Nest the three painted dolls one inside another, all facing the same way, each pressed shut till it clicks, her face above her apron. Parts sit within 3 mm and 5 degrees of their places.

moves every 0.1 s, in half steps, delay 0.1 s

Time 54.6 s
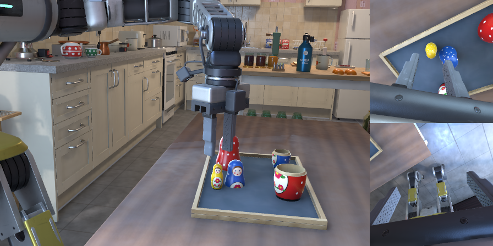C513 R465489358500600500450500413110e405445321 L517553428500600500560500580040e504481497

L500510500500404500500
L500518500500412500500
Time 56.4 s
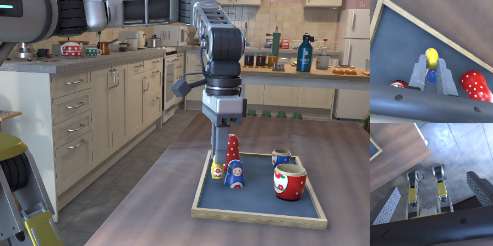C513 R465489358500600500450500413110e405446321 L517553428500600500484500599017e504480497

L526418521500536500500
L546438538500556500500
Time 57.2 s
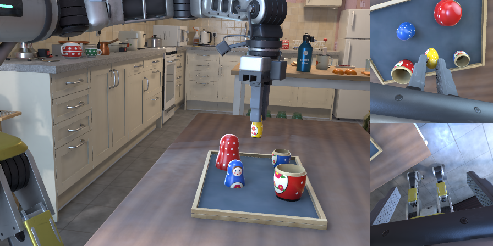C513 R465489358500600500450500413110e405446321 L540541447500600500562500578017e500478506

L566530554500566500500
L558530548499564498500
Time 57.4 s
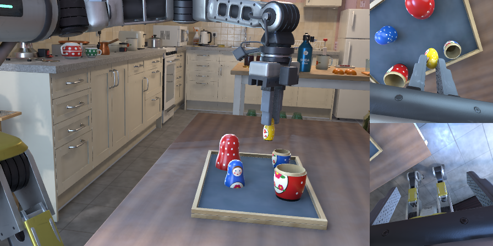C513 R465489358500600500450500413110e405446321 L550545454499600500583501555017e500481506

L542524532499554498500
L525516517499540498500
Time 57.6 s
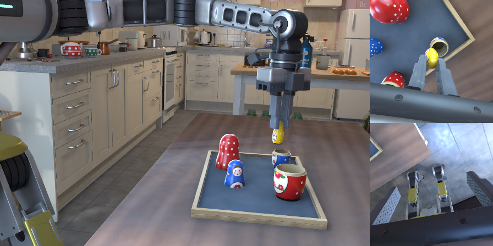C513 R465489358500600500450500413110e405446321 L555548459499600500593501536017e501483505

L511508507501522497500
L501504504502508499500
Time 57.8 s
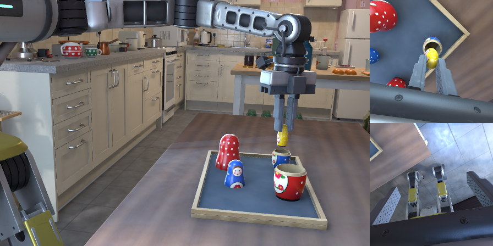C513 R465489358500600500450500413110e405446321 L556549459500600500596500528017e501483505

hold
L499500498
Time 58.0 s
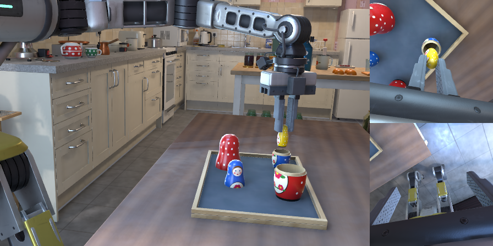C513 R465489358500600500450500413110e405446321 L556550460500600500596500526017e501484505

L499502498
L500516500
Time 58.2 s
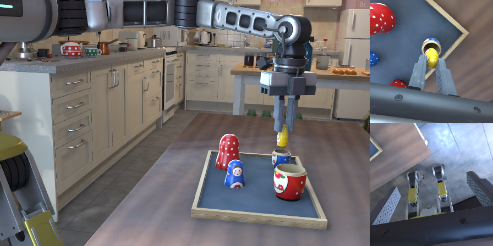C513 R465489358500600500450500413110e405446321 L556550459500600500596500526017e501484505

L502534499
L502542499
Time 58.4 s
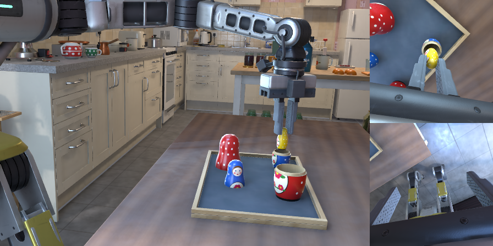C513 R465489358500600500450500413110e405446321 L556553459500600500596500527017e501485504

L500540500
L500532500
